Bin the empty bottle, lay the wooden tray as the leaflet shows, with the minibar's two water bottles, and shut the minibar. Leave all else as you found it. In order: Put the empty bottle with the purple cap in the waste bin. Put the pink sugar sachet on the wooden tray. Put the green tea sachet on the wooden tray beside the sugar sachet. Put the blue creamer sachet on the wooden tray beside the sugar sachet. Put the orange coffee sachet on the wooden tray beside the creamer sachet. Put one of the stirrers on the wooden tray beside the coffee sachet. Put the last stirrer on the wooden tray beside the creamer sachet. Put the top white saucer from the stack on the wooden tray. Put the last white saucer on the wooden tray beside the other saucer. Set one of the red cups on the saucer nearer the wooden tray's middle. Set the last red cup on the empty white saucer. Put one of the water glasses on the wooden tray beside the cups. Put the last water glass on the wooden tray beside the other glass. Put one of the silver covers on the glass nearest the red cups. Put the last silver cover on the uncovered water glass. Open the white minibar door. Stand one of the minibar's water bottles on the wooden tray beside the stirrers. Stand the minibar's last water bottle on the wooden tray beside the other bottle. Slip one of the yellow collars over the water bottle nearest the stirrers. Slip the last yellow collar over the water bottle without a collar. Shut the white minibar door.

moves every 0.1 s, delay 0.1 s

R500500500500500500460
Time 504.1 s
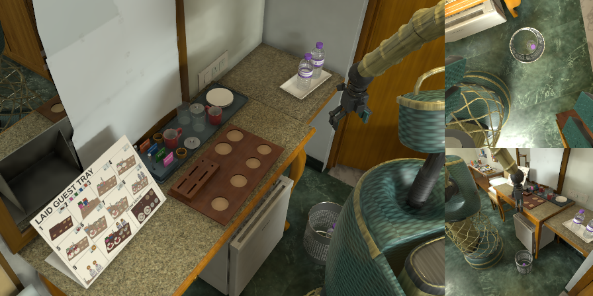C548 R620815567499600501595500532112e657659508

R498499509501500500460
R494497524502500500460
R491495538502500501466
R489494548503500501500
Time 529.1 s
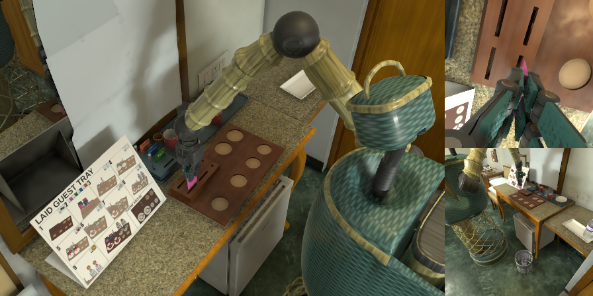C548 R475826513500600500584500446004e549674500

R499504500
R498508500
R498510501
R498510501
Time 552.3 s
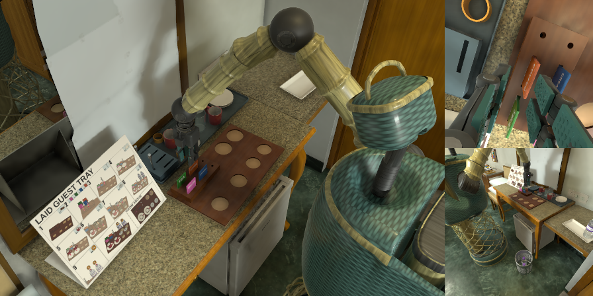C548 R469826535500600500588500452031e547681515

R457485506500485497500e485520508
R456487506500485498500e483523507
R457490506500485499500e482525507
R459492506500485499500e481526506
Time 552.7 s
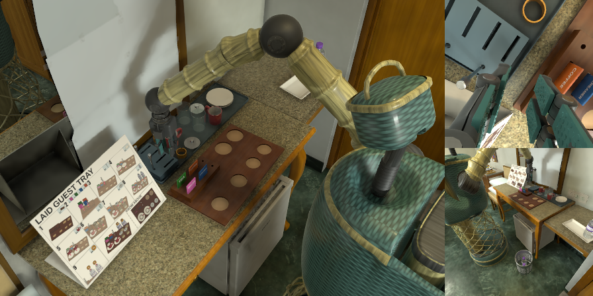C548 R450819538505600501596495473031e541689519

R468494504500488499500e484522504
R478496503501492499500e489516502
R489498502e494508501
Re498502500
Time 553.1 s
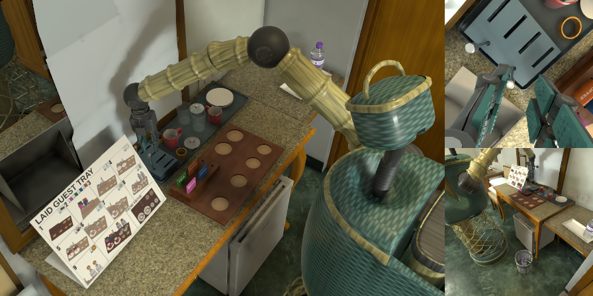C548 R436816540507600502599493491031e534699521

hold
hold
hold
R500502500
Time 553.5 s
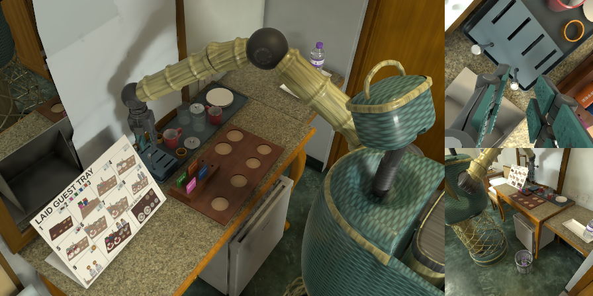C548 R435816540507600502599493492031e534700521

R500511501
R501521502499500500500
R501523503
R502521502
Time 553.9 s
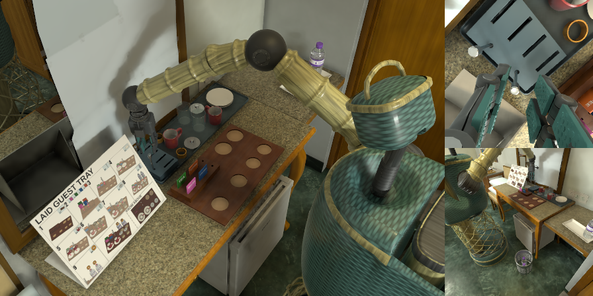C548 R435821541507600502599493492031e533702522

R502517500
R501514499
R500509500
hold
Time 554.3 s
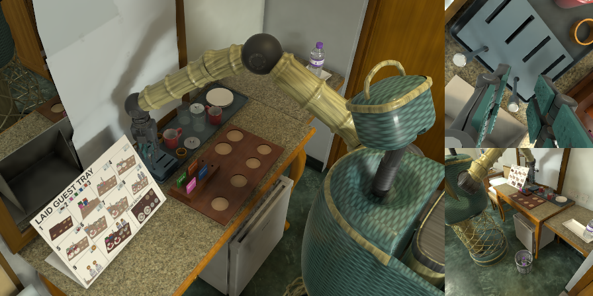C548 R436829541507600501599493491031e530706522

hold
R500499499500500500469
hold
R500500500
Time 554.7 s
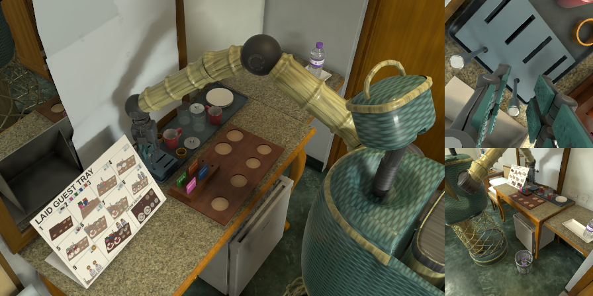C548 R436830542507600501599493491026e530706523

hold
hold
hold
R499488500
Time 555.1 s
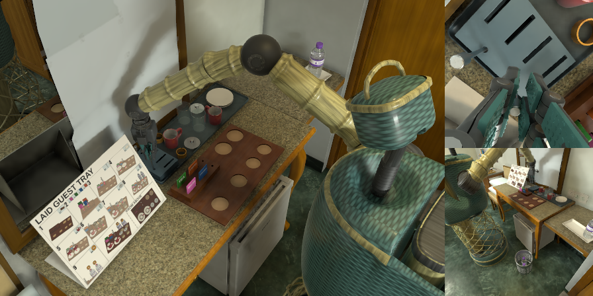C548 R436830542507600501599493491011e530707523

R499476500
R503467500
R509465500500502501500e516476499
R524472503500507501500e524469501
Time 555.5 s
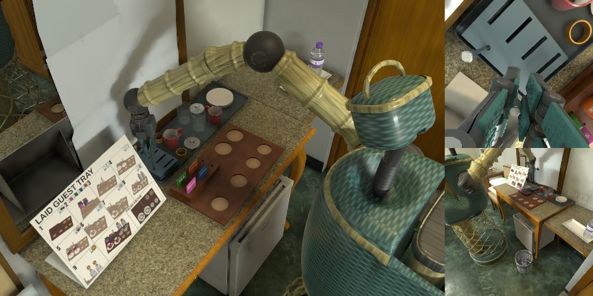C548 R436821542507600502599493492011e533702521

R540481505500511501500e529465501
R547486506500513501500e532464500
R547486506500513501500e533466499
R546487505500513501500
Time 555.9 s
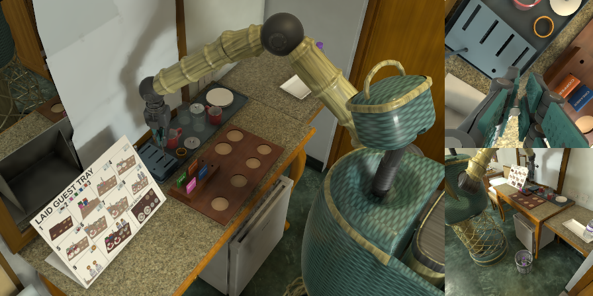C548 R451812544504600501597496477011e545687521

R547487506500513501500
R548488506500513501500
R546493505500513501500
R540510504500511501500
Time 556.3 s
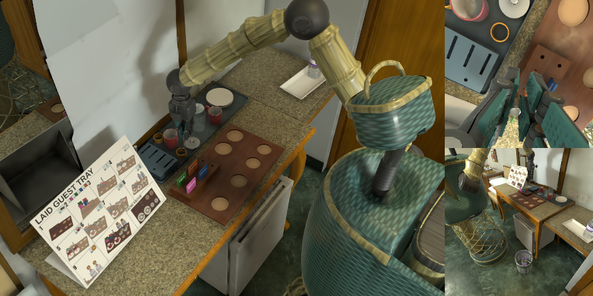C548 R472806546502600500591499458011e560673520

R532525504500508501500e508497507
R520528503500505500500
R511521502500503500500
R504511500
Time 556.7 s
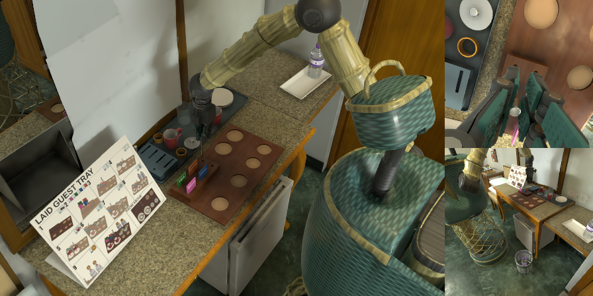C548 R486814548500600500585500447011e564670521

R501503499
hold
hold
hold
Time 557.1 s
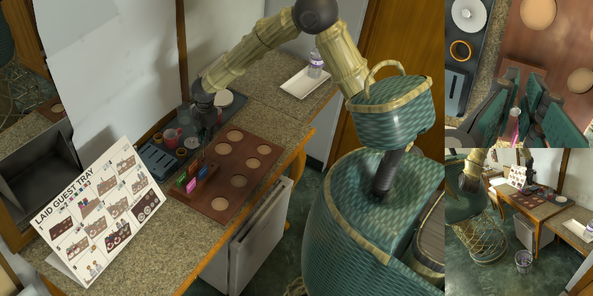C548 R487817548500600500584500446011e563671521

hold
R499499499
hold
hold
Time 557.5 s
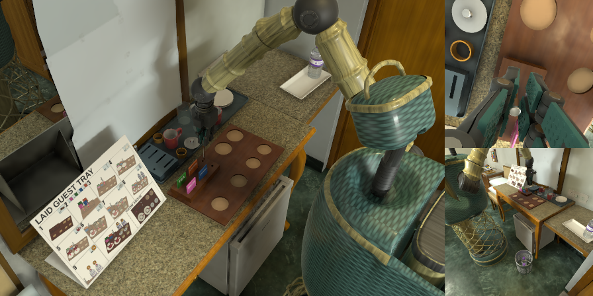C548 R487817548500600500584500446011e563671521

hold
hold
R498503503
R497507505
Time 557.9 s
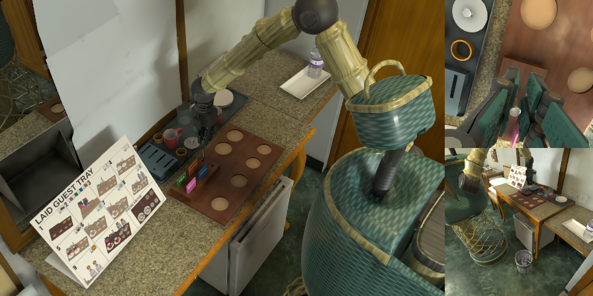C548 R487817548500600500584500446011e563671521

R497508505
R497507503
R499506501
R500507500
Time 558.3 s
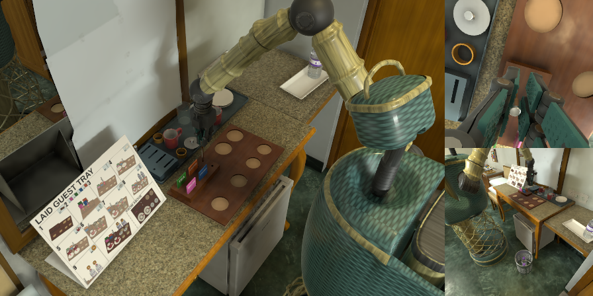C548 R485820550500600500584500446011e561673523

R500509500
R500511500
R500512500
R500512499500501500517
